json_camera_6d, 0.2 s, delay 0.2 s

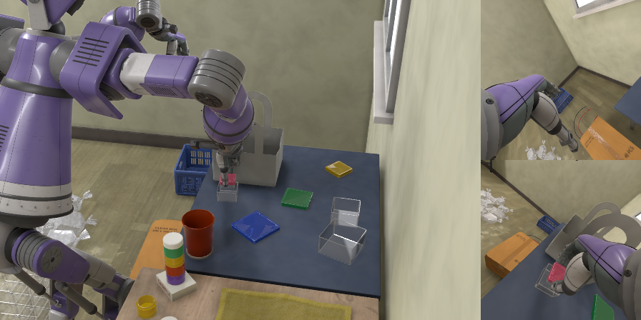R -38 43 1618, 0 84 54, 8 -54 84, 36, tips 14 19 124, 24 70 125, 6 70 125, -10 43 56. L -196 -292 1819, 0 85 53, -46 47 -75, 96, tips 15 12 123, 21 -106 124, 4 -106 125, -13 -107 122. Camera 958, 0 -85 -53
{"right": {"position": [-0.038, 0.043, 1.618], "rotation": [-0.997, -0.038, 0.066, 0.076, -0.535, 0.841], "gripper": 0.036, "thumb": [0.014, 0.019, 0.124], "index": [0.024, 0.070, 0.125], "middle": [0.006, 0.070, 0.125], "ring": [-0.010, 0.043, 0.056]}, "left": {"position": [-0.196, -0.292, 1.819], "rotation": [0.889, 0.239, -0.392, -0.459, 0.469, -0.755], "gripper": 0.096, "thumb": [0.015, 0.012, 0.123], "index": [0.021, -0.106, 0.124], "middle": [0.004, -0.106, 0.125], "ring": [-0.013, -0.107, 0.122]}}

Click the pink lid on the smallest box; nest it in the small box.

{"right": {"position": [-0.039, 0.059, 1.628], "rotation": [-0.997, -0.046, 0.068, 0.082, -0.535, 0.841], "gripper": 0.021, "thumb": [0.019, 0.060, 0.109], "index": [0.021, 0.048, 0.118], "middle": [0.005, 0.050, 0.116], "ring": [-0.010, 0.043, 0.056]}, "left": {"position": [-0.196, -0.292, 1.819], "rotation": [0.889, 0.239, -0.392, -0.459, 0.469, -0.755], "gripper": 0.096, "thumb": [0.015, 0.012, 0.123], "index": [0.021, -0.106, 0.124], "middle": [0.004, -0.106, 0.125], "ring": [-0.013, -0.107, 0.122]}}
